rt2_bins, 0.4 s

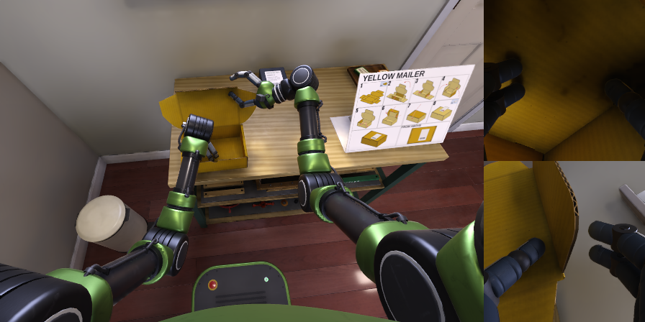R 711 -33 234, 44 90 0, 44 -21 88, 37, tips 0 -26 145, 12 29 146, -12 29 146. L 603 88 21, 6 -15 -99, 84 54 -3, 71, tips 0 45 145, 12 -44 147, -12 -42 147. Base. Head -5 59. Camera 100 -7 759, 51 -5 -86, -9 -100 0

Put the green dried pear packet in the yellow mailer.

0 113 97 131 130 135 128 183 128 128 128 128 127 128 128 128 128 128 128 128 128 128 128 142 128 128 128 128 128 128 128 128 128 128 128 128 128 128
